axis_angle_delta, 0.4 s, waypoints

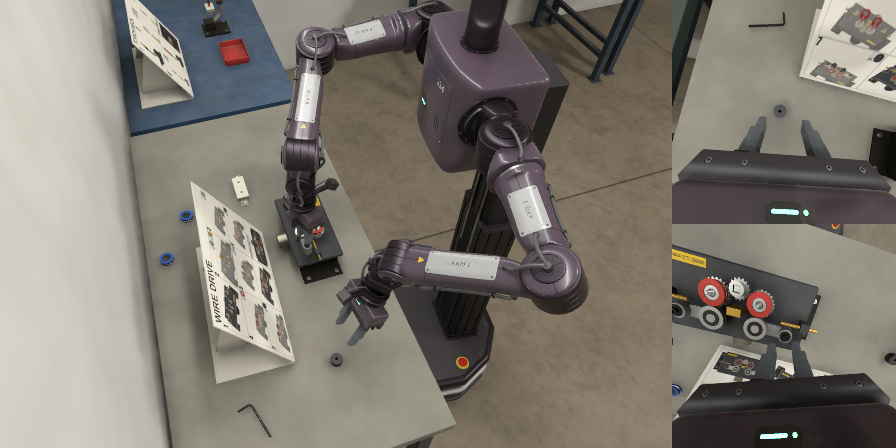R 455 69 133, 0 0 -100, -45 89 -1, 22. L 404 354 123, 43 11 -90, 25 -97 0, 50. Base. Camera 542 923 1224, -12 -62 -77, -98 20 0

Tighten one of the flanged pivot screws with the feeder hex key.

right position: 0.7 0.0 -0.3; rotation: 0.10 0.99 -0.03 0.3
left position: 0.7 0.1 -0.3; rotation: -0.06 1.00 -0.03 0.4
base: 5.8 0.5 0.1
